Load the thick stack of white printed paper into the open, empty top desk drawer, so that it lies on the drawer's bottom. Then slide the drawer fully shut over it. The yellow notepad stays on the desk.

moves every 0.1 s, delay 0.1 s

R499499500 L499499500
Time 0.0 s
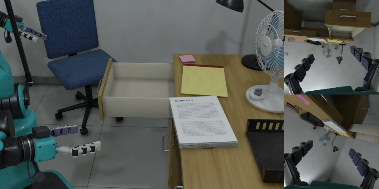C533 R461637415577528557437519575116e398542430 L382635585589543487500529596116e333541522

R502499501499499500500 L502501499501500501500
R505500504497498499496 L507504498501501502496
R513502510494495498500 L517509495503503505500
R521504516490491497492 L528516493505505508493
R531506524485487495500 L540523490509507512500
R540508529480484494496 L551529487512508514496
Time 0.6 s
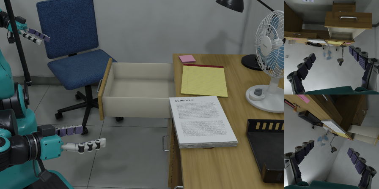C533 R464638418574530560434524571107e399542431 L387638584587548486501527596109e333541522

R545509534477482493500 L558532485515509515500
R548510536476480493496 L561533483517510515497
R549510537475480492500 L562532481519511513500
R549510537475480492496 L562530479521512511496
R549510537475480492500 L563528477522512509500
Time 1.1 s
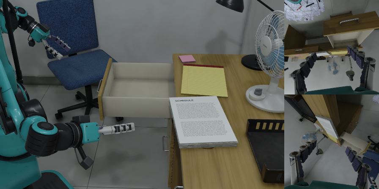C533 R482642431561544566422547541099e402541436 L410652579573567486511509599102e337541522

R548509537475480492496 L563526475523513508497
R549509537475480492500 L564524473523513506500
R549509537476480492495 L564522471523514504497
R550510537476479492500 L563520468523515501500
R550510537476479492496 L563519466523515500497
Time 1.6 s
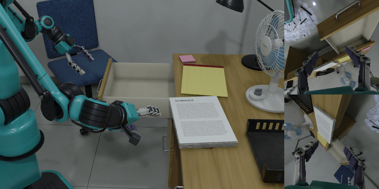C533 R503647447547561564422563498085e407542439 L436663569563578497529481594091e348542526

R550509537475479492500 L562517464523516498500
R550509537475480491496 L561515461522516497500
R550509537475480491500 L560513459521517495500
R549509537475480491495 L559512456521517494495
R550509537475479492500 L558511453521517493500
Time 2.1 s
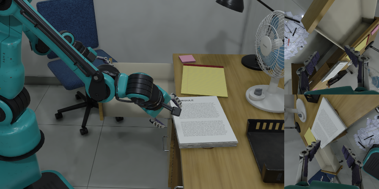C533 R523652462537577552436562454076e418544442 L462671555564576508547453575088e366548526

R550509537475479492496 L556509451520517492497
R551509537476479492500 L554508448519518490500
R550508537476480492496 L551507446518518489497
R550508537476480492500 L548506443518519488500
R550508536475480491496 L546505441517519488500
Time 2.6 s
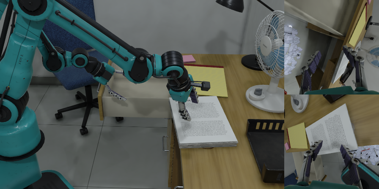C533 R544656477533588534461545420063e433549449 L485675535574566512555430545076e384556520

R551509536475479491500 L543504439516519487500
R551509536475479492494 L540504437515519487496
R550511534477481492500 L535503439513519487500
R549513530479483493496 L529502444512517488500
R544515524484487494500 L522501455509514490500
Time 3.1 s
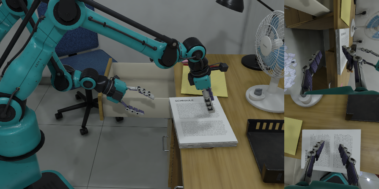C533 R565661491536593513491517402053e448560460 L503678511587550504549414513073e398568510

R537516517488490495500 L514500468506510493500
R528515509493494497500 L508500480503506495500
R519512504496497498500
R511507501
R505503500500500499497
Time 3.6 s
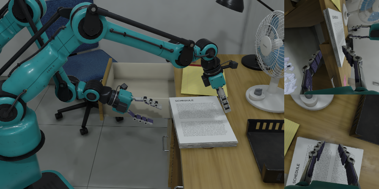C533 R580668498540592502505500400048e459573467 L510679498591541496541409498073e403574505

R501500500500500499500
hold
hold
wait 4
R498496500 L498497500
R498495500 L498496500
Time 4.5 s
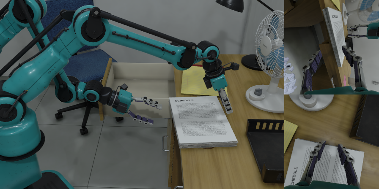C533 R581669498540591502505500400045e460575467 L510679498591541496540409498073e403574505

hold
hold
hold
R501502500
R504508500
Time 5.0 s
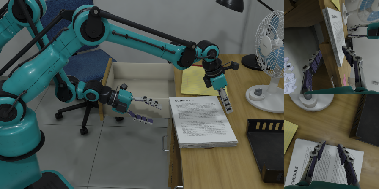C533 R581669498540591502505500400045e460574467 L510678498591541496541409498073e403574505

R509518500
R513526500
R513528500
R510525500
R500516499
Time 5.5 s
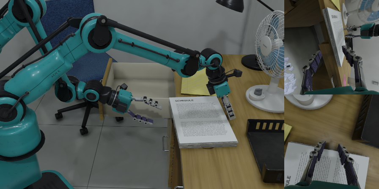C533 R586678498540592502505500400045e465581468 L510678498591541496541409498073e403574505

R490509498500501500500
R479503496500503500500
R473499496500505500500
R469499496500506500500
R469499496500507500500
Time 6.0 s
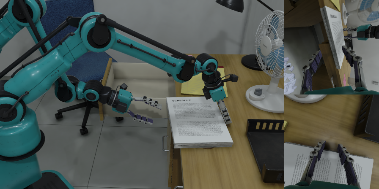C533 R581681497541591501502500400045e464580468 L510678498591540496540409498073e403574505

R473499496500506500500
R480498497500505501500
R490492498
R497484500
R501470500
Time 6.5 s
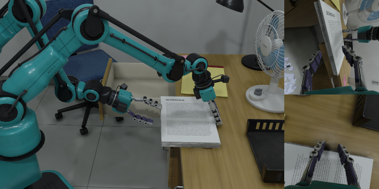C533 R573680496540591498496500400045e460574468 L510678498591541496541409498073e403574505

R503460500
R502460500
R501467500
R499479500
hold
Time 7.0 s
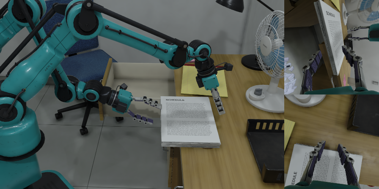C533 R574667496540592498495500400045e456569467 L510678498591540496540409498073e403574505

hold
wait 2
R497495497500500499503 L503500500
R494491492500500499509 L510502499
R489484484 L521506498
R484477477500500500517 L530510497
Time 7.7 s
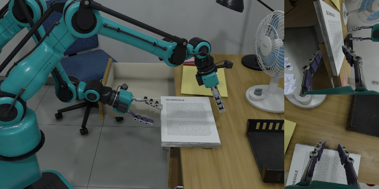C533 R574665495541591498495500400046e454568466 L511679498591541496540409498073e403574505

R478469469 L536513496
R474463463500500500509 L538513496500499500496
R471459458 L534511497
R470458456500500499509 L527508498
R469458456 L518500499
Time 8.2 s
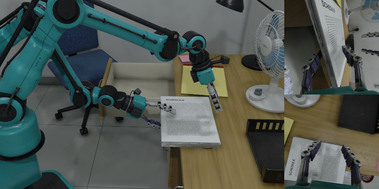C533 R566654483541591498495500400072e444557459 L525684496591541496541409499072e409583505

R469458456500500499509 L511491500
R469458456 L506480500
R470458456499500500509 L503471500500500500490
R470458457 L502464500
R470458456499500500509 L502462500500500500495
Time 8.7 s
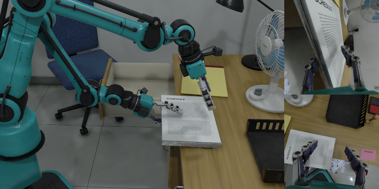C533 R554637465542591499496500400099e427547451 L531681496591541497541409499059e409583505

R469458456 L501467500
R470459457500501499506 L501475499500500500460
R473463461 L500484499500500500460
R476468467 L500490500500500500460
R482476475 L498491500500500500474
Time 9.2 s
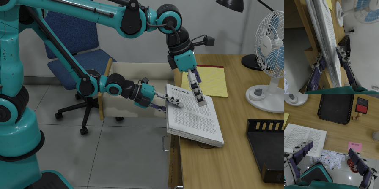C533 R542621447542591498495500400114e410542447 L532670496591540497540408498025e404575505

R488483483 L495487500
R493490491 L492476500
R495494496 L490466500
L490464500
L491467500
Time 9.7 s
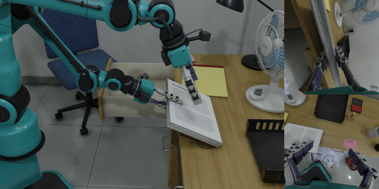C533 R538615440542591498495500400114e404541446 L531664496590543497543410498023e400570506

L495478501
hold
hold
L498495500
hold
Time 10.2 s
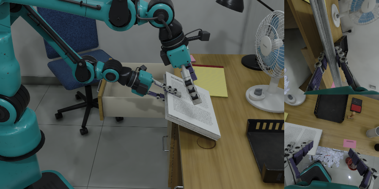C533 R538615440542591498495500400114e404541446 L529657496590543497543410498023e395565506

hold
L498495500500500496500
L498495501
L496495506
L493495512
L488494524
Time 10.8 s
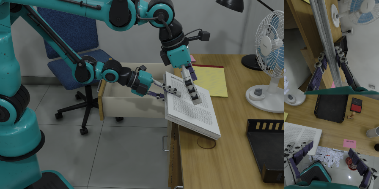C533 R538615440542591498495500400114e404541446 L529657497591542496542409498023e395565506

L483494537
L478493551
L474493560500499498500
L471493566500499499500
L470493568
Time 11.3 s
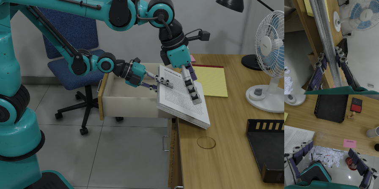C533 R537615440542591498495500400114e404541446 L521656514590542495542409498023e392562513

L470493569
L470493569501499498500
L470493569
L470493569501499499500
L470493569
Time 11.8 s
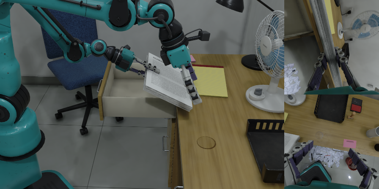C533 R537615440542591498495500400114e404541446 L510655541590544494544410498023e386558525

L470493568500498499500
L470493568
L470493567500498499500
L471496567
L474500565501499499500
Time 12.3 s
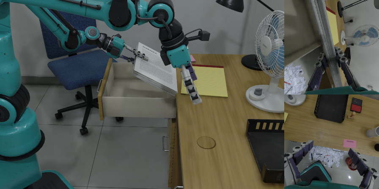C533 R537615440542591498495500400114e404541446 L498654569588546495546411498023e379557537

L479507562501499499500
L484515559
L490525553501499499500
L496532547500499499500
L503538537500499500500
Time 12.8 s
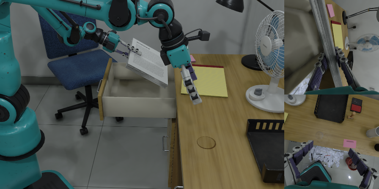C533 R537615440542591498495500400114e405541446 L491661594587548495548412497023e379562549

L508542527
L514543516
L519543507
L524541501
L527539499
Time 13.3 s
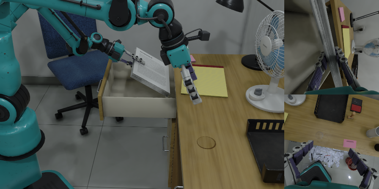C533 R537615440542591498495500400114e405541446 L496680603586550496550413498023e388577560

L528536498
L527533498
L523528498
L519523498
L513517499
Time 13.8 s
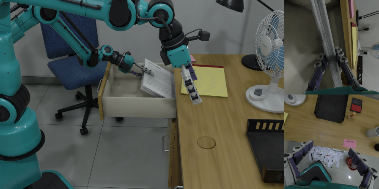C533 R538615440542591498495500400114e404541446 L508696602586550496550414498023e397593562

L509512499
L505507499
L503505499500500500521
L500502500501499501500
L498502501501498502533
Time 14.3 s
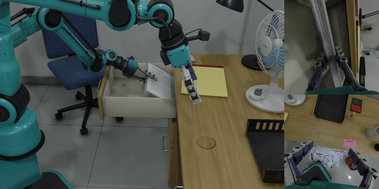C533 R537615440542591498495500400114e404541446 L512702602586551496550414497025e401600563

L497504502503496504500
L496505503504494507515
L496506504506492509500
L497507504506492510511
L498507504507492511500
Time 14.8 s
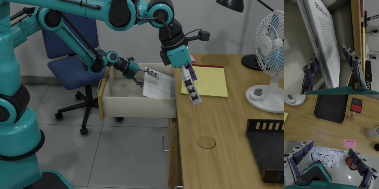C533 R537615440542591498495500400114e405541446 L511705603582557504557418497073e402599561

L499507504507491511507
L500507504508491512500
L500508504508492512500
L501509505509492512500
L502510505509492511500
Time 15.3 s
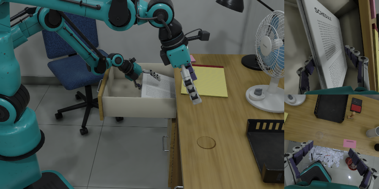C533 R537615440542591498495500400114e404541446 L512709605571567519569428497087e404598556

L500510505509493511500
L498510504508493511503
L493508504506495510500
L488506503505496510500
L484503502503498509500
